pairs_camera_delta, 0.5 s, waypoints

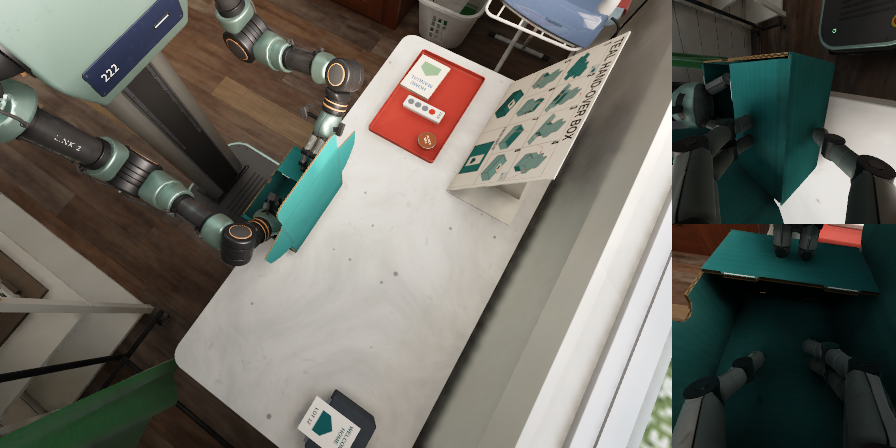R -117 -51 874, 39 -40 83, 90 36 -26, 46, tips 0 -30 146, 12 29 147, -12 36 149. L -57 -163 863, -33 76 55, 42 -40 81, 65, tips 0 40 145, 12 -41 146, -12 -41 146. Base. Camera 853, -4 -28 -96

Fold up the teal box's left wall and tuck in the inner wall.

R: position x=-5 y=+0 z=-25 rotation rx=+1.0 ry=+0.8 rz=-0.3 grip=-3 thumb thumb_x=+0 thumb_y=+0 thumb_z=+0 index index_x=+0 index_y=+0 index_z=+0 middle middle_x=+0 middle_y=-7 middle_z=-2 | L: position x=+8 y=-6 z=+24 rotation rx=+16.4 ry=+9.3 rz=-3.5 grip=-16 thumb thumb_x=+0 thumb_y=-8 thumb_z=-1 index index_x=+0 index_y=+8 index_z=+0 middle middle_x=+0 middle_y=+8 middle_z=+0 | base forward=+0 left=+0 turn_left=+0.0
